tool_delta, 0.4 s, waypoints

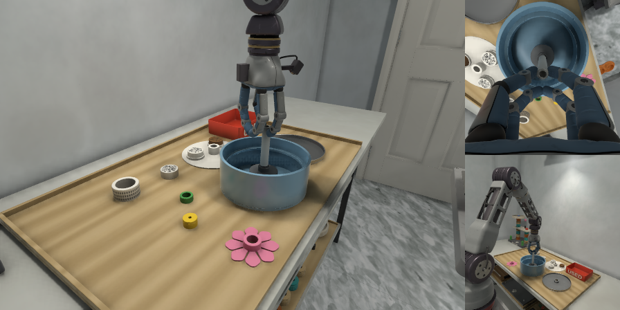R 59 207 546, 0 100 0, 44 0 -90, 11, tips 18 -13 146, 18 14 146, -18 6 143, -18 -6 143. Base. Camera 362, 1 44 90, 100 -1 0

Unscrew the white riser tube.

R502508500500500447489i500500500 B500500500
